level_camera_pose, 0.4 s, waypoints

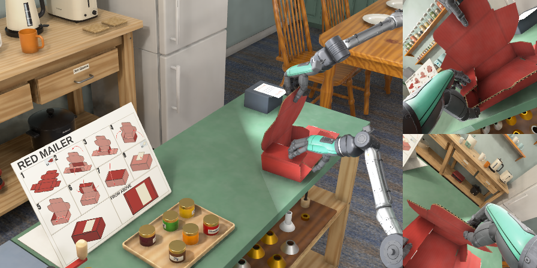R 302 762 1544, -6 100 4, -84 -7 54, 0, tips 15 37 124, 21 49 125, 5 50 125, -13 51 121, -27 50 109. L 338 911 1400, -35 91 22, 77 42 -49, 68, tips 14 -12 124, 21 -94 125, 3 -95 125, -12 -90 122, -28 -91 108. Base. Camera 1805, 1 50 86, 100 -1 0
R576690636494600504416493554000t500500500i500500500m500500500r500500500l500500500 L585728600465591522577542451068t500500500i500500500m500500500r500500500l500500500 B500500500

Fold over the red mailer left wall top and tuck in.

R575691636494600504416493554000t500519493i498487494m500495497r500499499l501500500 L583729601465591521577540450034t502471494i500521500m501515499r500507500l500507501
